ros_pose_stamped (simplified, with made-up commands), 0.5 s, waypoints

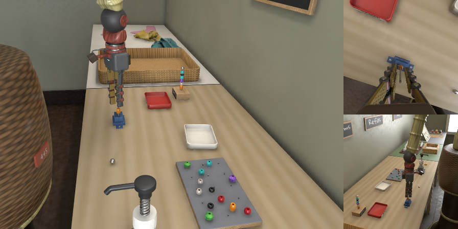R 266 448 90, 1 1 -100, 61 -79 0, 21. Camera 471 -476 531, -1 88 -47, 100 4 5
pose: {position: {x: 0.2657, y: 0.4477, z: 0.0899}, orientation: {x: -0.947, y: -0.322, z: -0.004, w: 0.002}}
gripper: {position: 0.0206}

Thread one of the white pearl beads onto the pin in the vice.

pose: {position: {x: 0.2962, y: 0.4112, z: 0.1687}, orientation: {x: -0.940, y: -0.340, z: -0.001, w: -0.001}}
